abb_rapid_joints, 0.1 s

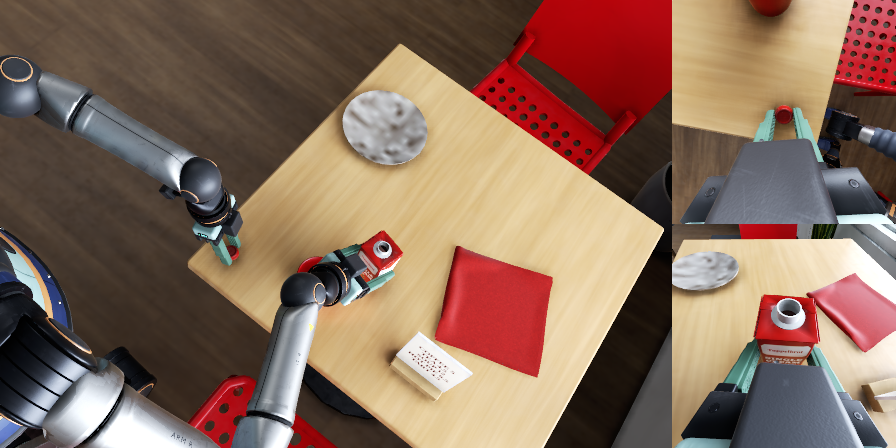R joints 11 57 -26 102 13 -48 57, 547 -421 67, 79 -20 -58, -25 -97 -1, 56. L joints 73 -19 -102 54 80 -61 2, 412 -201 16, 7 -24 -97, -96 -27 0, 26. Torso joints 310. Camera 39 -486 1145, 43 14 -89, 59 -79 17
T_ROB_R: MoveAbsJ [11.4,56.8,-25.5,101.6,13.0,-47.5,56.9], vmax, fine, tool0;
T_ROB_R: g_MoveTo 55.5;
T_ROB_L: MoveAbsJ [73.1,-19.3,-101.5,53.6,79.6,-61.5,1.5], vmax, fine, tool0;
T_ROB_L: g_MoveTo 26.1;
Set_torso [309.6];

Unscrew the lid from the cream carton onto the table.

T_ROB_R: MoveAbsJ [11.2,56.2,-25.7,100.9,12.5,-47.0,56.9], vmax, fine, tool0;
T_ROB_R: g_MoveTo 49.6;
T_ROB_L: MoveAbsJ [72.3,-19.7,-101.7,52.3,79.5,-61.1,1.1], vmax, fine, tool0;
T_ROB_L: g_MoveTo 0.0;
